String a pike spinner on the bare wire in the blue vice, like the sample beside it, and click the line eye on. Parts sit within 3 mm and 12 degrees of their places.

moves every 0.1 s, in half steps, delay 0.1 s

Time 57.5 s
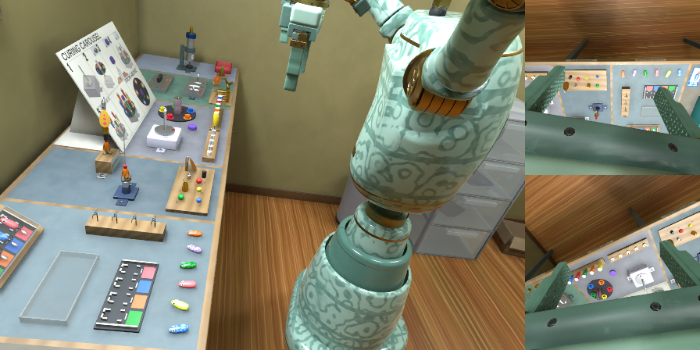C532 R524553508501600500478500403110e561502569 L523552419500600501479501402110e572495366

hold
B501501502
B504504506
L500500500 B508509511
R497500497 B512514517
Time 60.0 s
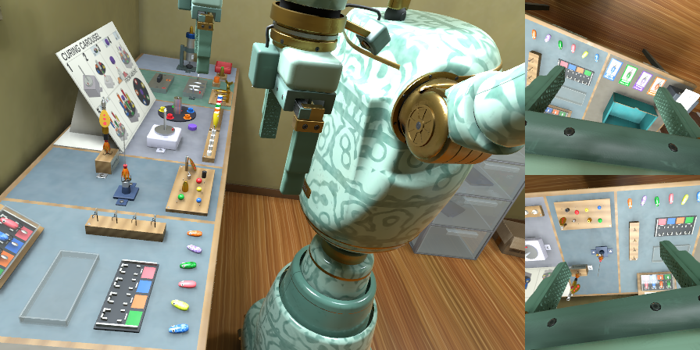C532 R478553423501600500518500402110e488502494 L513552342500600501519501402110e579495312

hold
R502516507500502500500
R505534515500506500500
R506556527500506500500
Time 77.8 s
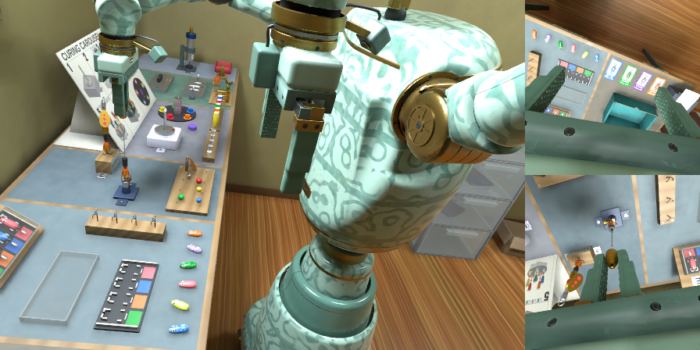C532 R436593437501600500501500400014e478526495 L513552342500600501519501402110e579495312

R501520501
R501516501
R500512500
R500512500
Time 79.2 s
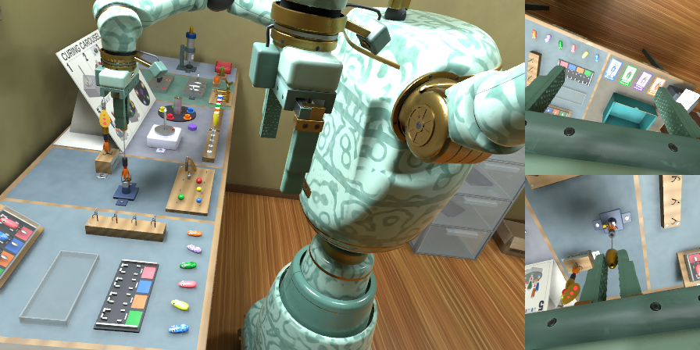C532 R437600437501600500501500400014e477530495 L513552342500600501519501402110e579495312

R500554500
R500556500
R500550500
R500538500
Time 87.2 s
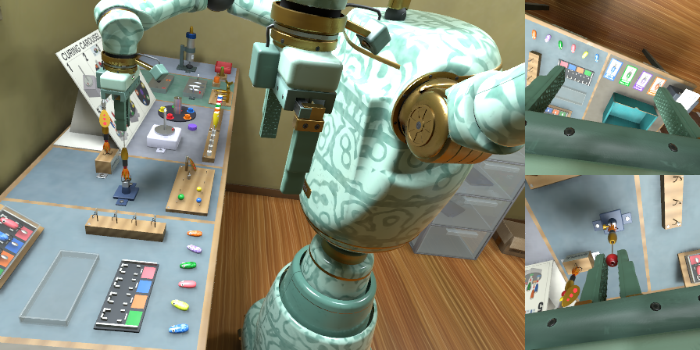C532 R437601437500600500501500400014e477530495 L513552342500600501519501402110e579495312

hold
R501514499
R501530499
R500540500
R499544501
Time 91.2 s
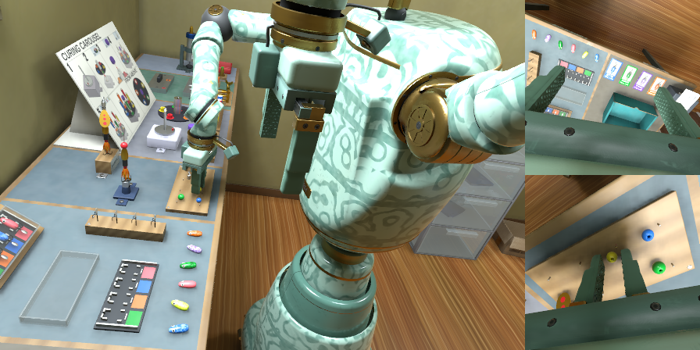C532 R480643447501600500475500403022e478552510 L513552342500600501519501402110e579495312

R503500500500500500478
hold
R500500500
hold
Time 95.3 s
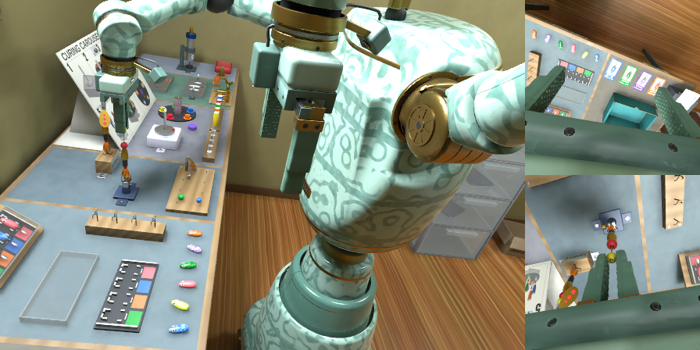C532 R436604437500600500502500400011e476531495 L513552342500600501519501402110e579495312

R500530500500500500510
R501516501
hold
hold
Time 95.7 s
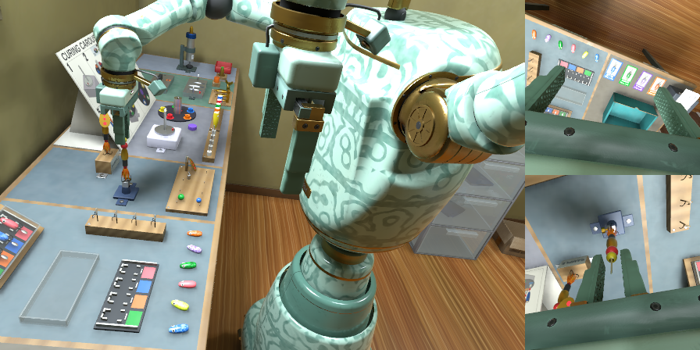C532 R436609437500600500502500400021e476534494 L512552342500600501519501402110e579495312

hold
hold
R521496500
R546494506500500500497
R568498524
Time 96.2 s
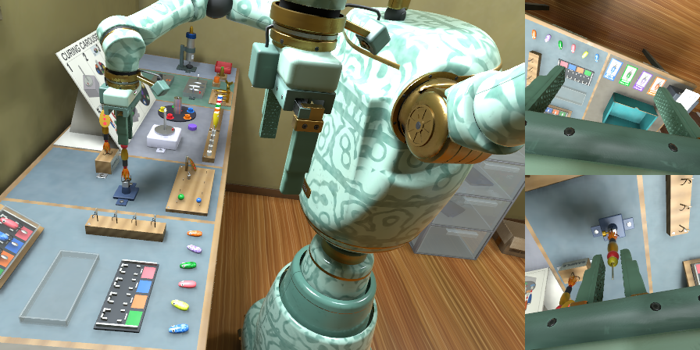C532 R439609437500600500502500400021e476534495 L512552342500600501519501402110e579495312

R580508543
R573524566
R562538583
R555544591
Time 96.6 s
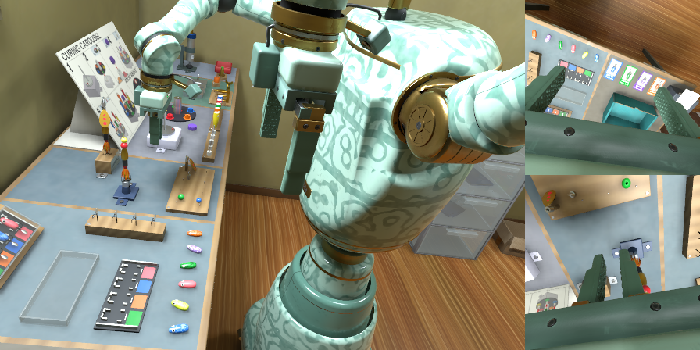C532 R455612448500600500502500400018e478532509 L513552342500600501519501402110e579495312

R552544588
R545542576
R534544561
R520540537
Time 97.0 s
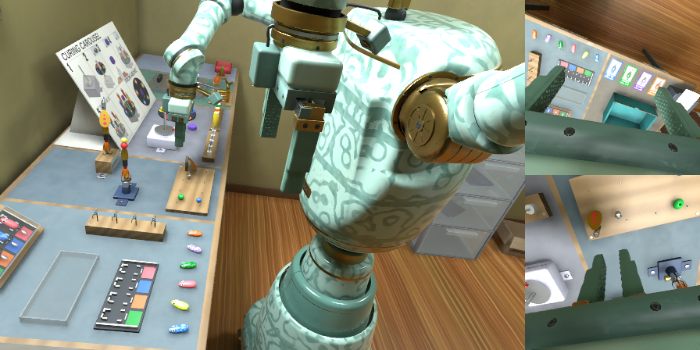C532 R465621465500600500502500400018e485536527 L513552342500600501519501402110e579495312

R511532518
R503516506501500501500
hold
hold
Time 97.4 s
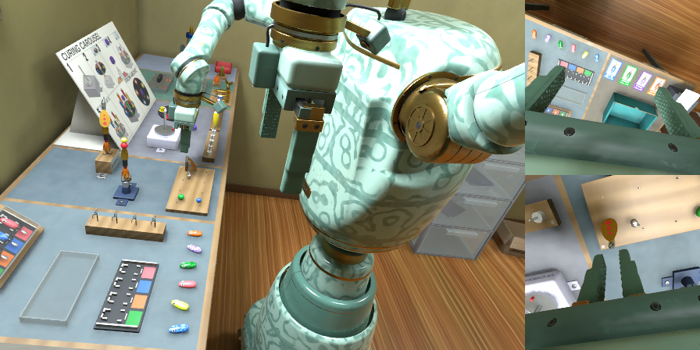C532 R467627469500600500502500400018e486539530 L513552342500600501519501402110e579495312

hold
R501510499
R503520500499502499500
R503528500
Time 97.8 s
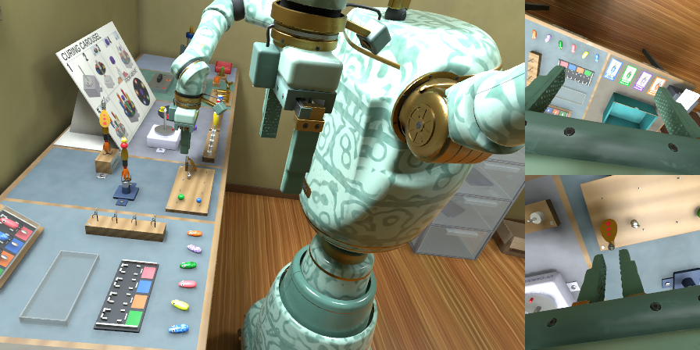C532 R467629469500600500502500400018e486540530 L513552342500600501519501402110e579495312

R501530499
R500524500
R500516500
R500508500
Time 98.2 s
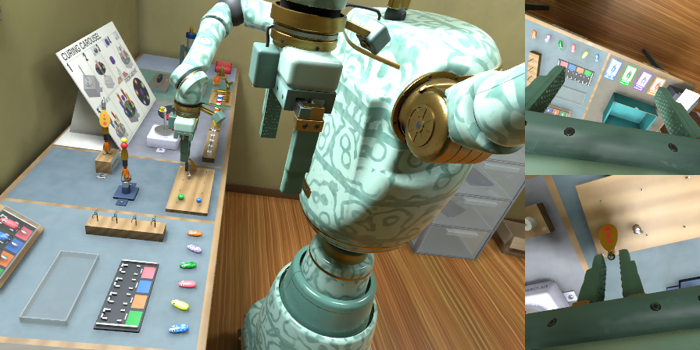C532 R467634469501600500501500400018e485543529 L513552342500600501519501402110e579495312

hold
hold
R503500500500500500482
hold
hold
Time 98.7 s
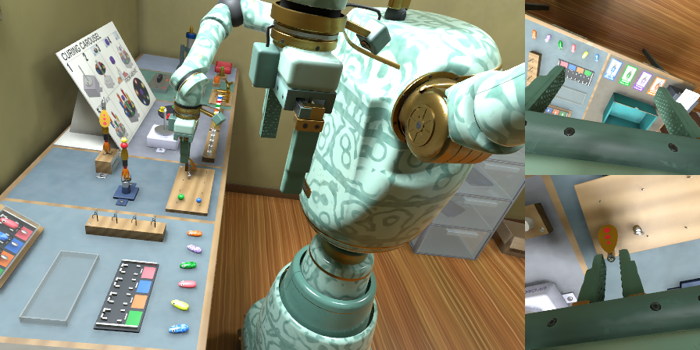C532 R467635469500600500501500400010e485544529 L513552342500600501519501402110e579495312

hold
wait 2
R500480500
R500458500
R499432499501500499500
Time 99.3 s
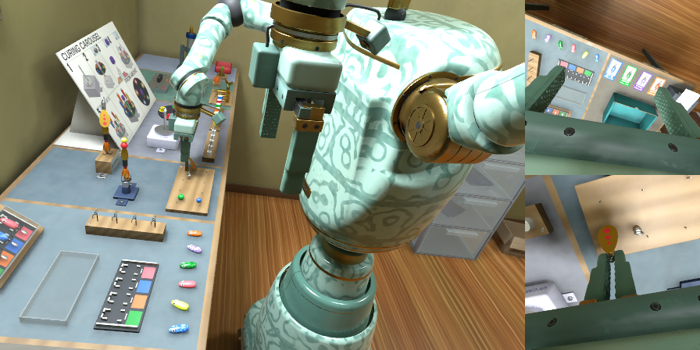C532 R467634469501600500501500400007e485543529 L512552342500600501519501402110e579495312

R494414495
R482406481501500496500
R470410467
R455422451501500496500
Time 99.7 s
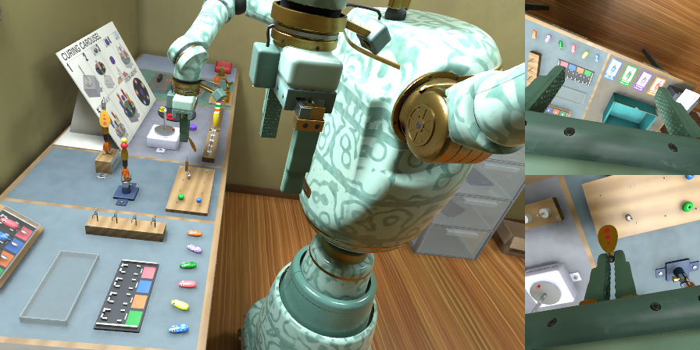C532 R465617467502600500501500400007e487534530 L513552342500600501519501402110e579495312

R446434443
R440440438500500497500
R437442435498500496500
R437450435
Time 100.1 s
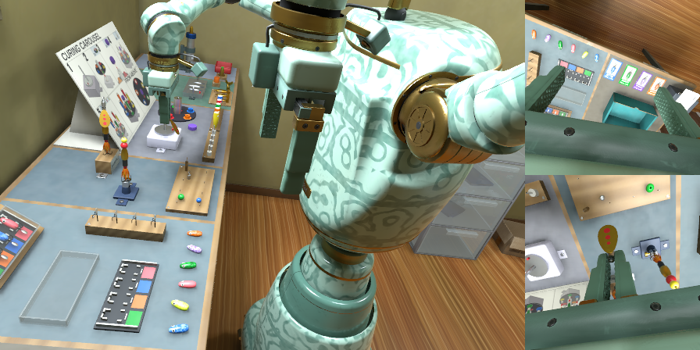C532 R454601455505600501501501400007e482527517 L513552342500600500519501402110e579495312

R437460435499500499500
R441480441
R451502450500500500500
R467516468
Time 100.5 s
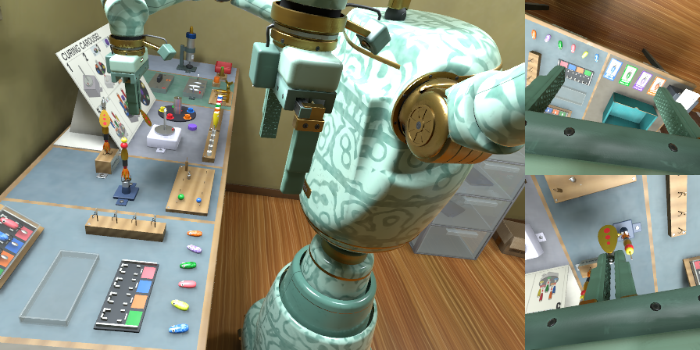C532 R440593442508600500501500400007e478525499 L513552342500600500519501402110e579495312

R482522487
R493516499
hold
R501500501
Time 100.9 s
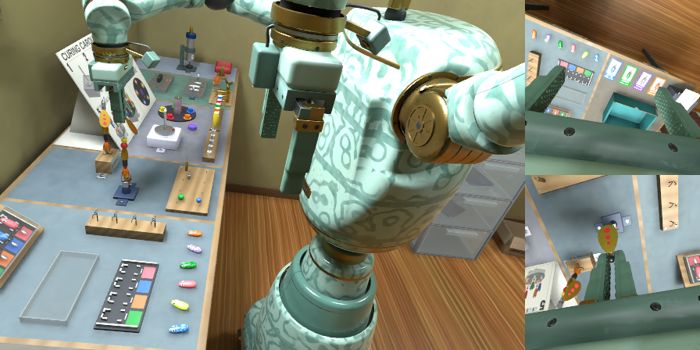C532 R436597437508600500501500400007e477529492 L513552342500600501519501402110e579495312

hold
R501500501
R501504501
R501510501
R500512500
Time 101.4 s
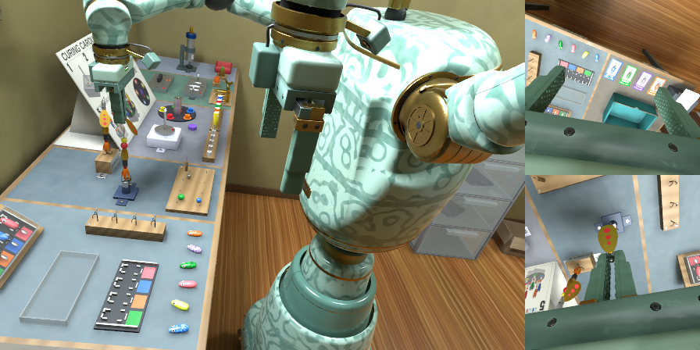C532 R436597437507600500501500400007e477529492 L513552342500600501519501402110e579495312

R500512500
R503512500
R503510500
R500506500
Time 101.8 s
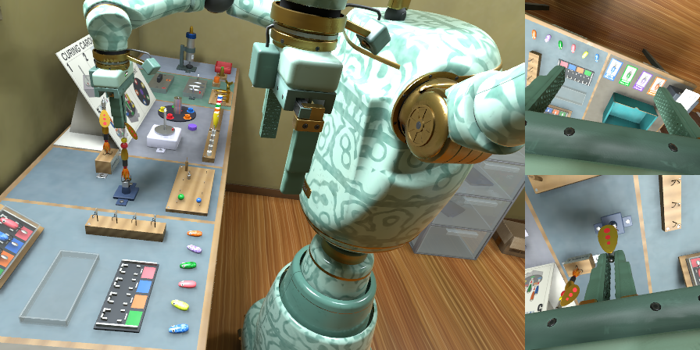C532 R436600437507600500501500400007e476530492 L513552342500600501519501402110e579495312

hold
hold
hold
R501510501
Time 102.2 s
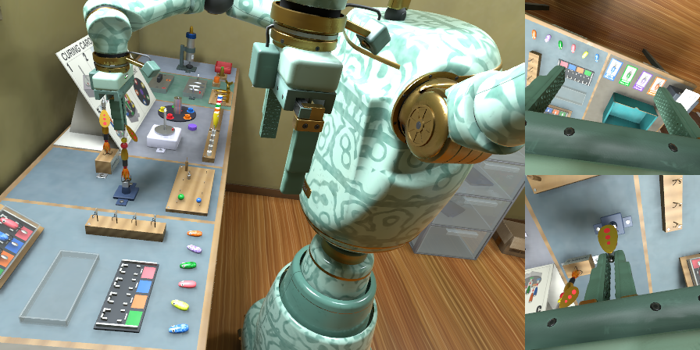C532 R436601437507600500501500400007e476531492 L513552342500600501519501402110e579495312

R501520501
R500524500
R500518500500500500512
R501510501
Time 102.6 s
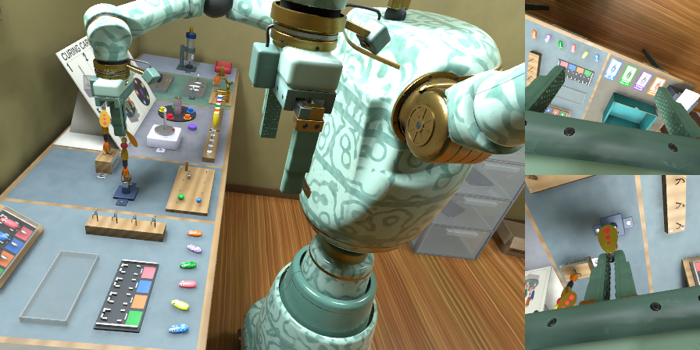C532 R436605437508600500501500400007e476533491 L512552342500600501519501402110e579495312

hold
hold
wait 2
R501480499
R506462500500502500500
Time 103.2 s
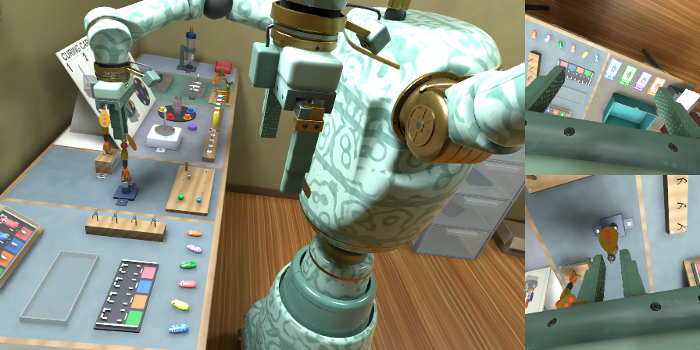C532 R436606437507600500501500400019e476534492 L513552342500600501519501402110e579495312

R524452500500516500500
R545454503500534500500
R564472507500550503500
R574500513500560503500
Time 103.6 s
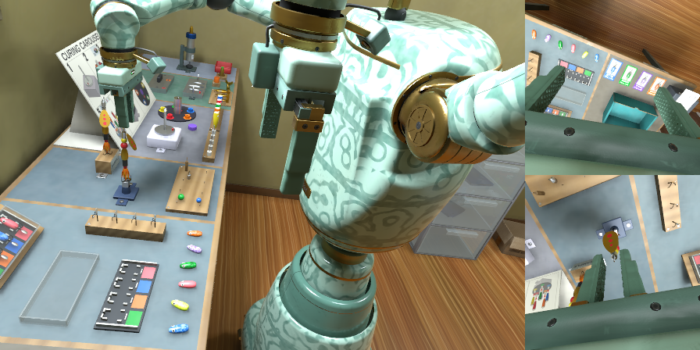C532 R441597437507600499488500401019e477528496 L512552342500600501519501402110e579495312

R569528525501564501500
R557544536501562501500
R552556541500562500500
R546560545500564500500
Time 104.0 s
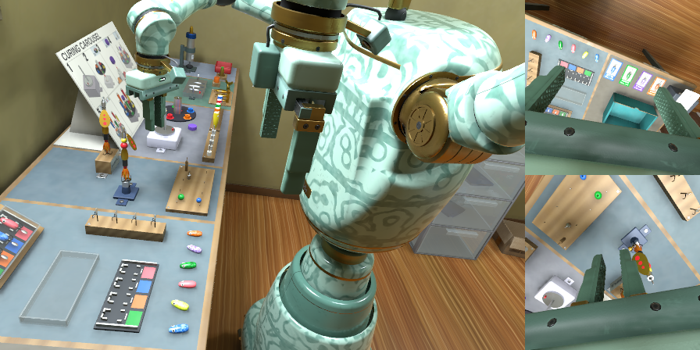C532 R455601442504600498446500416019e479529508 L513552342500600501519501402110e579495312

R543560545501564501500
R542560543501564501500
R542562543501564501500
R539562543503564500500
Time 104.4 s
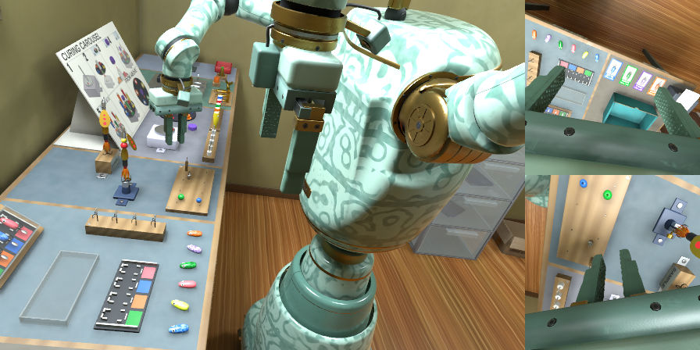C532 R464614451501600497413500450019e481536519 L513552342500600501519501402110e579495312

R533560535503564500500
R522556523503562500500
R513544512501554499500
R505530507500544500500
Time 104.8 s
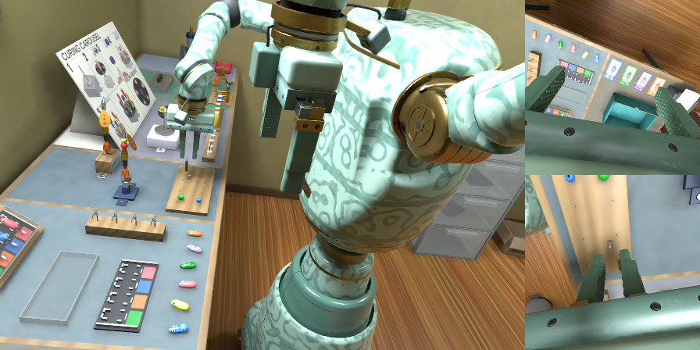C532 R471628459500600499400500495019e483545525 L513552342500600501519501402110e579495312

R500514503501526501500
hold
hold
hold
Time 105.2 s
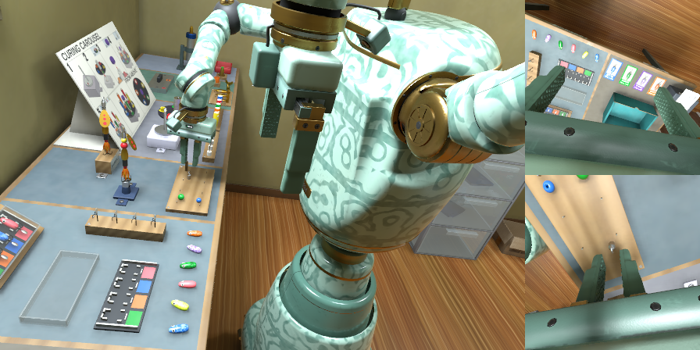C532 R472632459500600500401500516019e483549525 L513552342500600501519501402110e579495312

R503510500
R504520501
R501528501
R500530500
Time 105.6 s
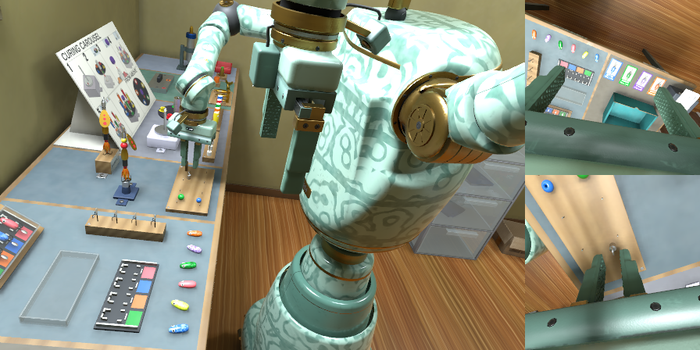C532 R472634460500600500401500516019e483550525 L513552342500600501519501402110e579495312

R500524500
R501516501
R501508501
R500504500
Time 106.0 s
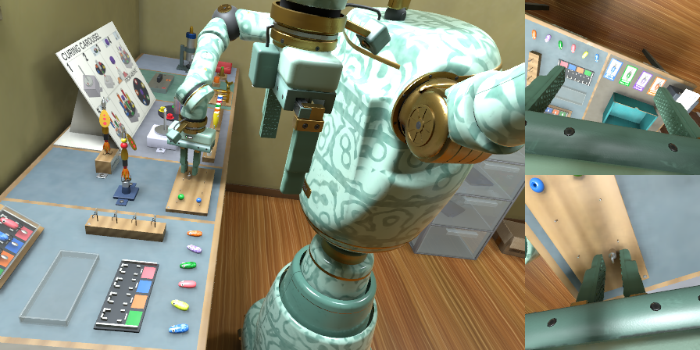C532 R472639460500600500401500515019e483553524 L513552342500600501519501402110e579495312

hold
hold
R501498499500500500480
hold
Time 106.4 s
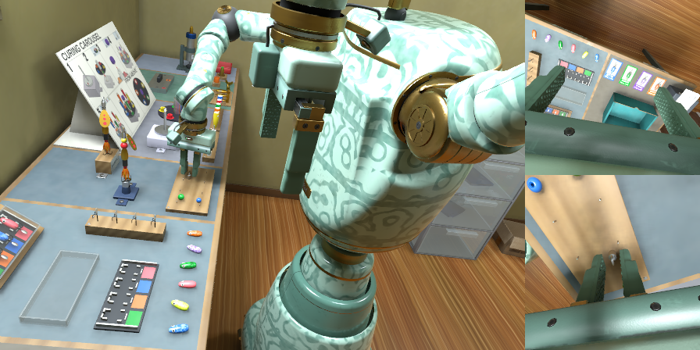C532 R472640460500600500401500515019e483553524 L513552342500600501519501402110e579495312

hold
R501500501
hold
hold
hold
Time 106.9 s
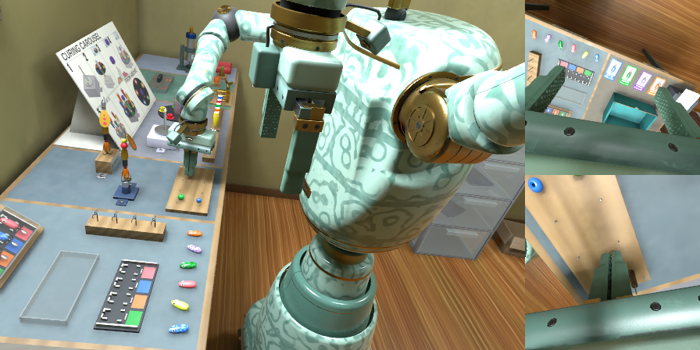C532 R472640460500600500401500515001e483553524 L513552342500600501519501402110e579495312

R500480500
R500456500
R499430499500498500500
R494412497501494499500
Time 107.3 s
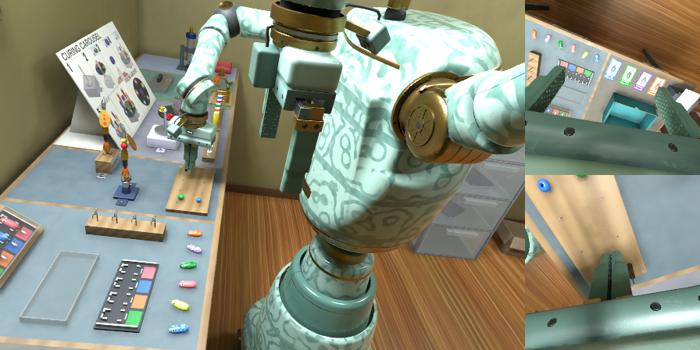C532 R472634460500600500401500515001e483551524 L513552342500600501519501402110e579495312

R483402490501492499500
R468402479500492500500
R453410468500492500500
R444418463501494499500
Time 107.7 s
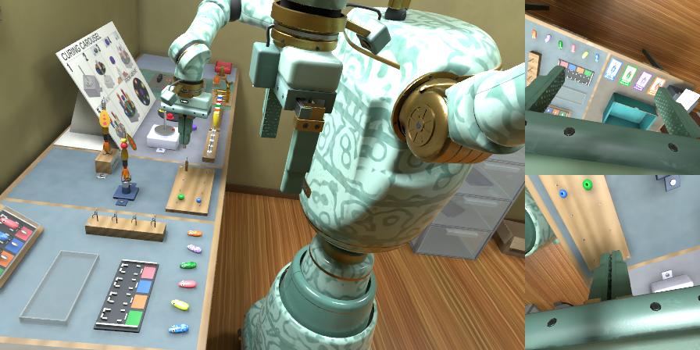C532 R467613456500600500400500510001e483540524 L513552342500600501519501402110e579495312

R440420459501494499500
R439424458500492500500
R434430456500492500500
R431440454500492500500
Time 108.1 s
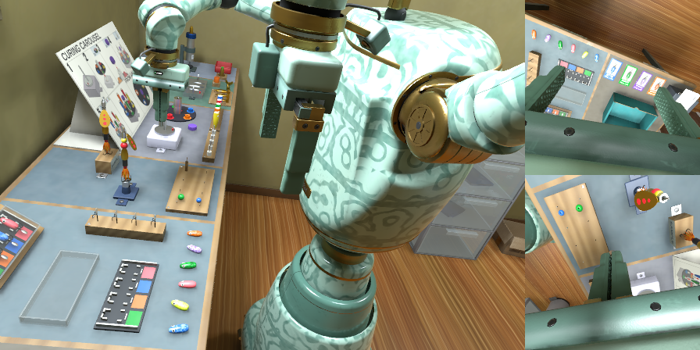C532 R453596447501600500400501504001e480530514 L513552342500600500519501402110e579495312

R434462456500492500500
R440484462499494501500
R456502471500496503500
R474512484
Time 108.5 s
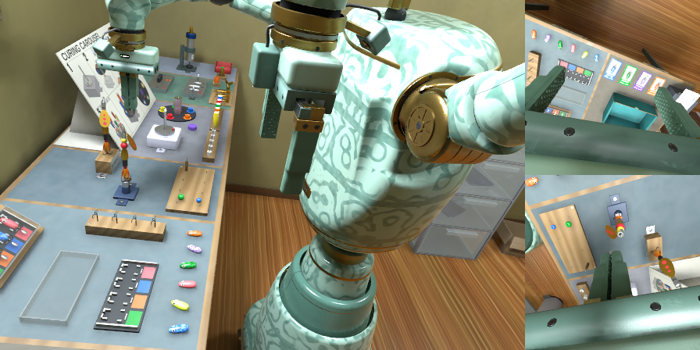C532 R439589438502600500400502499001e478527500 L513552342500600500519501402110e579495312

R488512495
hold
R500500500
hold
R501500499
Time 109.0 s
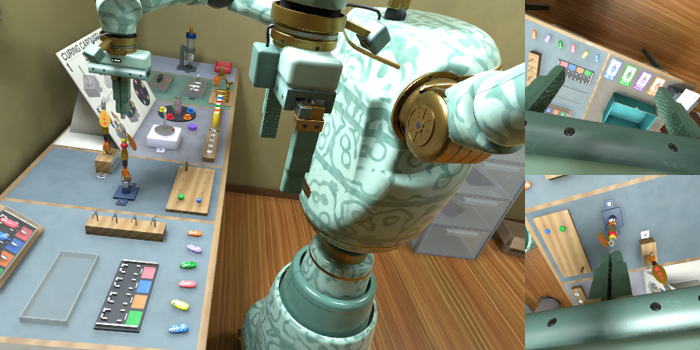C532 R437591437501600501400501499001e477528496 L513552342500600501519501402110e579495312

R501508501
R501514501
R500516500
R501516499
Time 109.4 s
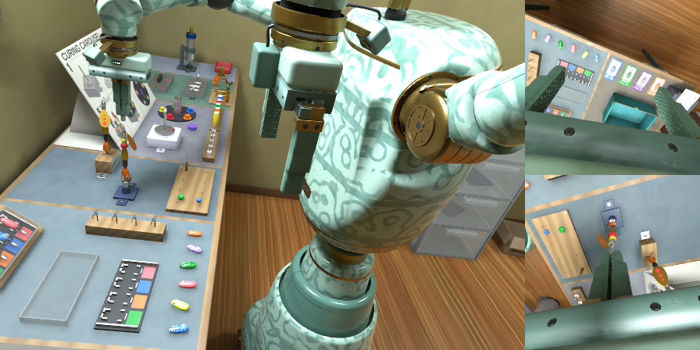C532 R437593437501600501400501499001e477529496 L513552342500600501519501402110e579495312

R503516500
R501512501
R499510501
R500510500
